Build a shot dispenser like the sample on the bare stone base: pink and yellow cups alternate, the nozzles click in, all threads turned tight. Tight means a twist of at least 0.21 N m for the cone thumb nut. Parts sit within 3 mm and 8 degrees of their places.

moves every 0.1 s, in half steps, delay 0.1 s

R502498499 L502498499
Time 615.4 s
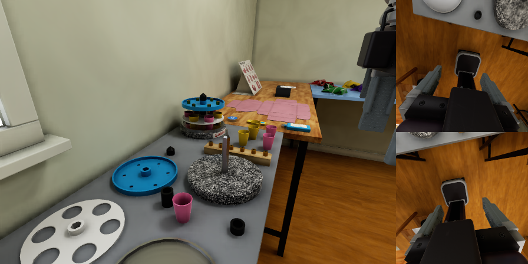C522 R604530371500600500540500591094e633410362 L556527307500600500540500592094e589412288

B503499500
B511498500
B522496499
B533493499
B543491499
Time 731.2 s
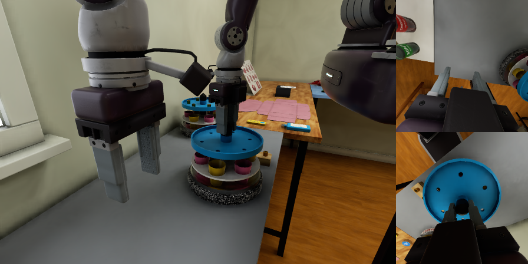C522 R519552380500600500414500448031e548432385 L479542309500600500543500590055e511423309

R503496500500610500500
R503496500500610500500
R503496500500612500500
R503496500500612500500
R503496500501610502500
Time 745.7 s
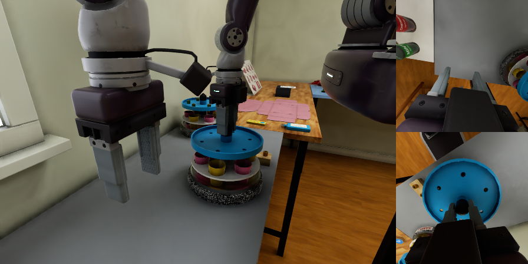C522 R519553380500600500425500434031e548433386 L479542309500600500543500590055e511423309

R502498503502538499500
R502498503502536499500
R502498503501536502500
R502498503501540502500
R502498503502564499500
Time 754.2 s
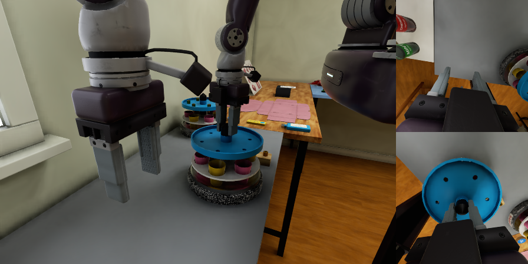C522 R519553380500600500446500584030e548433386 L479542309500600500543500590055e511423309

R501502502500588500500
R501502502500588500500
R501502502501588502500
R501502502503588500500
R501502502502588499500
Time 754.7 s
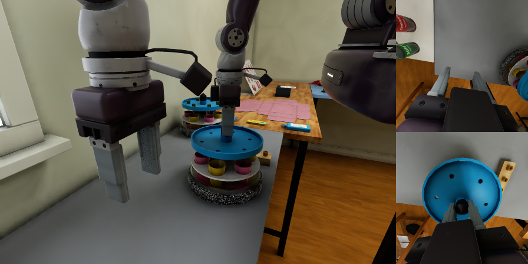C522 R519553380500600500524500597030e548433385 L479542309500600500543500590055e511423309

R501502502500588500500
R501502502501588502500
R500502503501588502500
R502502503501588502500
R502502503501588502500
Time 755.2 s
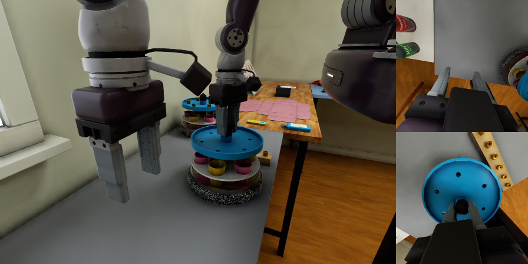C522 R519553380500600500587500549030e548433385 L479542309500600500543500590055e511423309

R502502503500588500500
R502502503500588500500
R502502503500588500500
R502502503502588499500
R502502503502588499500
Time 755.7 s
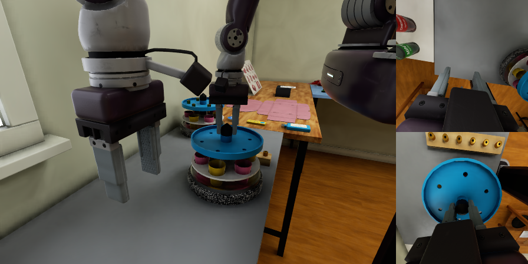C522 R519553380500600500596500471030e548433386 L479542309500600500543500590055e511423309

R502502503500588500500
R502502503501588502500
R502502503503588500500
R504502502502582499500
R504502502500552500500
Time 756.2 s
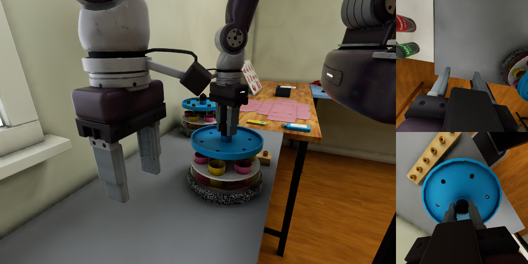C522 R518553380500600500546500411030e548433386 L479542309500600500543500590055e511423309

hold
hold
R503498500
hold
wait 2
R503498500500500500510
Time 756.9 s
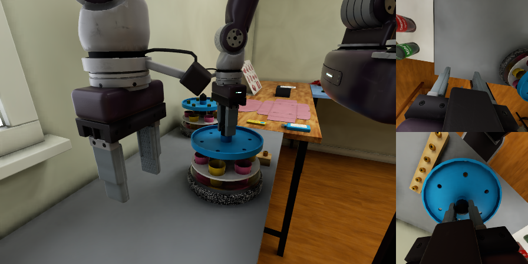C522 R518553380500600500539500408030e548433385 L479542309500600500543500590055e511423309

R503498500500500500508
R503498500500498500500
R504500502500466500500
R502502503500424500500
R502500503500402500500
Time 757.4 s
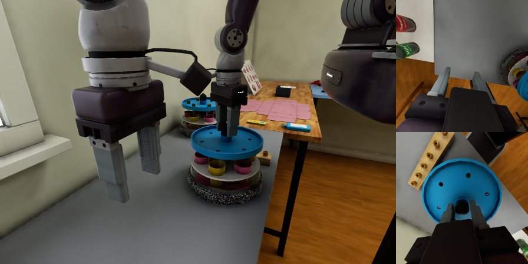C522 R518553380500600500562500422038e548433385 L479542309500600500543500590055e511423309

R503498500500396500500
R503498500498396501500
R503500500498396501500
R504500502500396500500
R503498500500396500500
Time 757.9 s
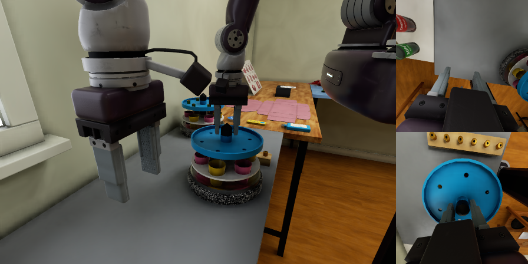C522 R519553380500600500600500508038e548433385 L479542309500600500543500590055e511423309

R503498500499396498500
R503498500499396498500
R503498500500396500500
R503498500500400500500
R503500500500430500500
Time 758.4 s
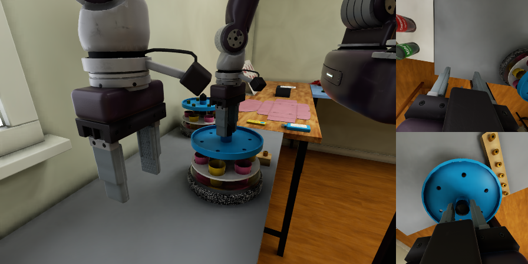C522 R519553380500600500550500587038e548433385 L479542309500600500543500590055e511423309

hold
hold
R502498503500500500500
hold
R503498500
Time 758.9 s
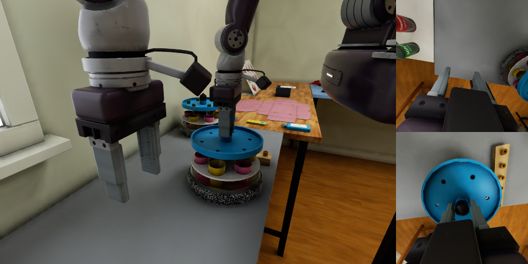C522 R519553380500600501538499592038e548433385 L479542309500600500543500590055e511423309

R503498500498500501489
R503496500
R503494500500502500500
R503494500500528500500
R503494500500558500495
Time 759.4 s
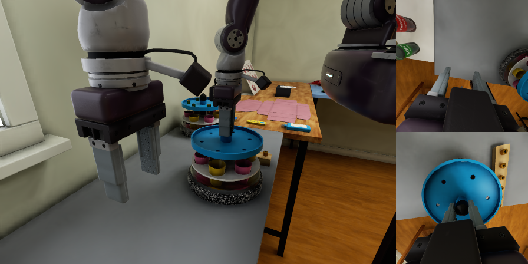C522 R519553380500600500546500589031e548433385 L478542309500600500543500590055e511423309

R503494500500574500500
R503494500500576500500
R503494500500578500500
R503494500500576500500
R503494500500560500500
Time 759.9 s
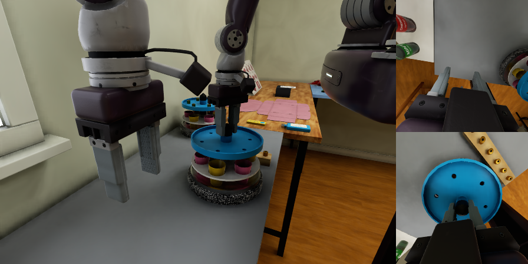C522 R519553380500600500593500538031e548433386 L479542309500600500543500590055e511423309

R503498500500494500500
hold
hold
hold
hold
R503498500500498500490
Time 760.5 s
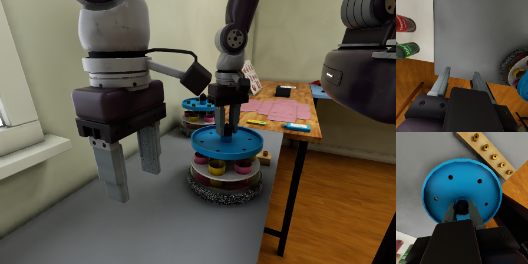C522 R519553380500600500592500540031e548433386 L479542309500600500543500590055e511423309

hold
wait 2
R503498500500500500500
R503498500500516500500
R503498500500536500500
R503498500500538500500
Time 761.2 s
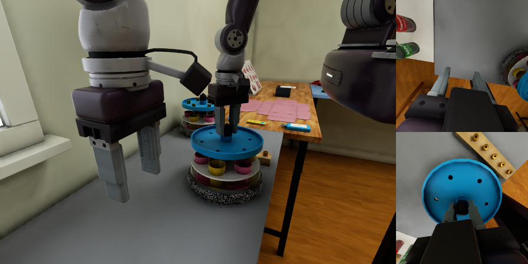C522 R519553380500600500594500533031e548433386 L479542309500600500543500590055e511423309

R503498500500528500500
R503498500500518500500
hold
hold
R503498500500502500517
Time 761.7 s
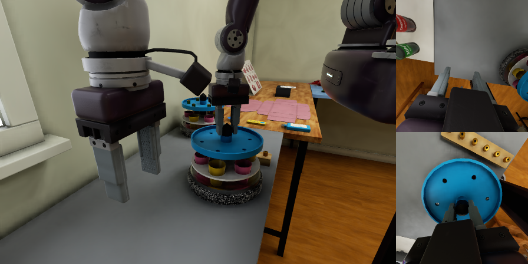C522 R519553380500600500599500516031e548433386 L479542309500600500543500590055e511423309

R503494500
R503474500
R503452505500500500497
R505440528500492500500
R504440555500484500492
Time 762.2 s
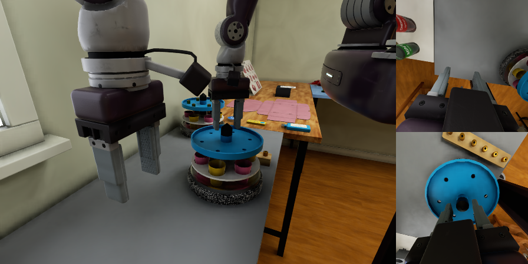C522 R519546381500600500599500517045e553427388 L479542309500600500543500590055e511423309

R506456581500476500500
R507478598502470499496
R506504603502468499500
R505528599502468499500
R506556581502472499500
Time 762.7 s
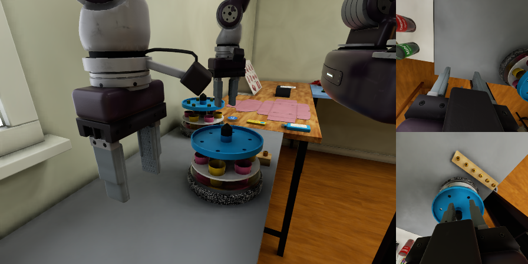C522 R519540404500600499592500540036e554424403 L479542309500600500543500590055e511423309

R506578561501480502500
R506592547501486502500
R505598538503488500500
R505600531501490502500
R504594527501492502500
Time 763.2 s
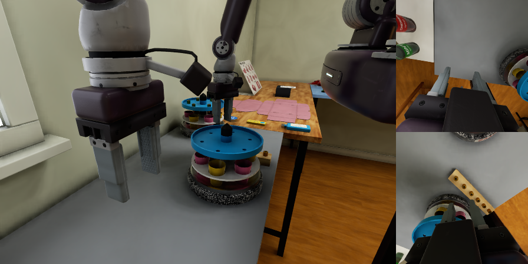C522 R519563418500600500584500555036e544444413 L479542309500600500543500590055e511423309

R504574519501494502500
R504552509501496502500
R505528504
hold
hold
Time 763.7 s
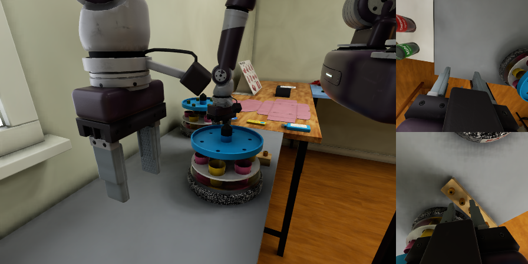C522 R520578422500600500582500558036e541454416 L479542309500600500543500590055e511423309

R502500499
hold
hold
R501512502500500500495
R503524500500500500491
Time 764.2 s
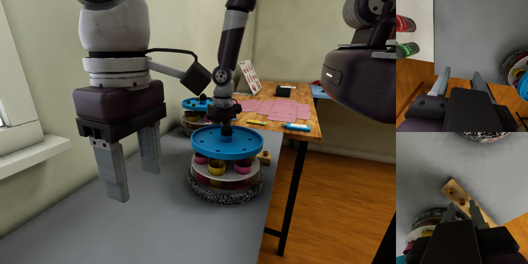C522 R520578422500600500582500558036e541456416 L479542309500600500543500590055e511423309

R503528500
R503524500
R503514500
hold
hold
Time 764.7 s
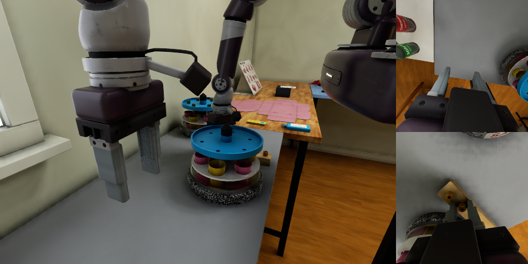C522 R520585422500600500582500558027e540461416 L479542309500600500543500590055e511423309

R500498500500500500473
hold
hold
R503498500
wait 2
R503474500
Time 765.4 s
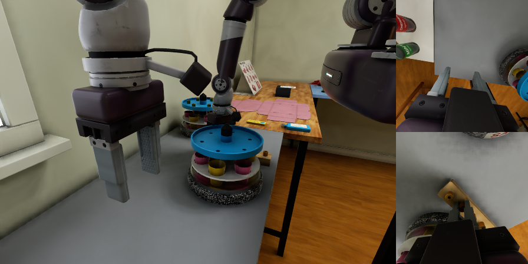C522 R520585422500600500582500558014e540461416 L479542309500600500543500590055e511423309

R502448499
R500426497
R501410494500498500500
R499400491
R496398488499496498500
